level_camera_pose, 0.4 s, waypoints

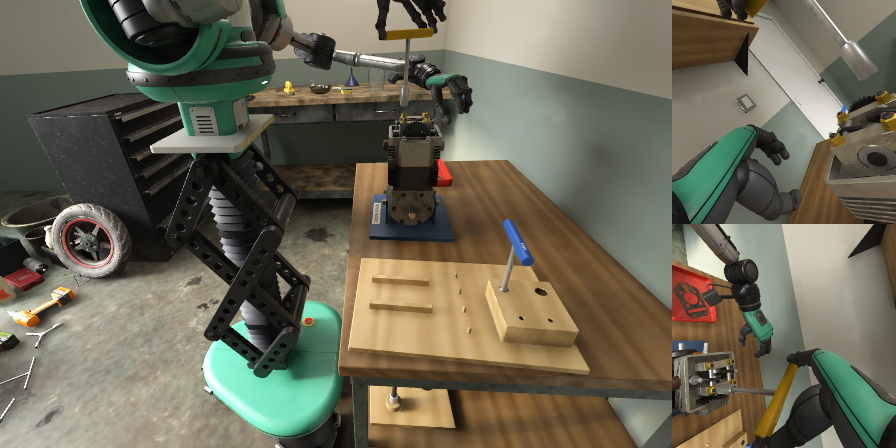R 152 4 809, 23 88 -41, 87 1 50, 96, tips 22 -12 121, 23 116 120, 4 118 125, -15 130 111, -34 116 93. L 304 198 873, 26 81 -53, -31 59 75, 42, tips 15 -18 124, 21 -75 125, 4 -76 125, -9 -41 57, -21 -41 52. Base. Camera 1242, -3 51 86, 100 6 0
R538501452523588459587501550096t500500500i500500500m500500500r500500500l500500500 L576550468526581447469559575042t500500500i500500500m500500500r500500500l500500500 B500500500

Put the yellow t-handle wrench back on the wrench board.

R538502452523588459587501550096t499510502i500501500m500487503l500499501 Ll501501500
